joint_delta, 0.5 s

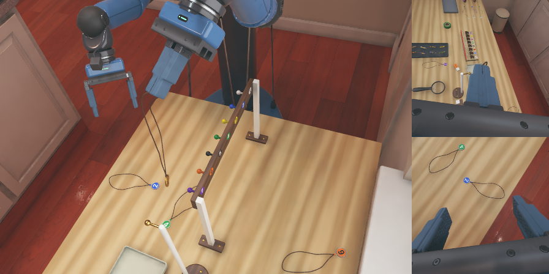R joints -6 5 109 11 -84 149, 559 -125 984, 48 23 -85, 60 -79 12, 94. L joints 2 43 100 20 -91 166, 742 156 1301, 76 -33 -56, -39 -92 1, 0. Torso joints 768. Base. Camera 1087 401 1701, -54 -28 -79, -32 94 -12

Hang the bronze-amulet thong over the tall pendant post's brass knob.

L426473347446700496500 B500500500
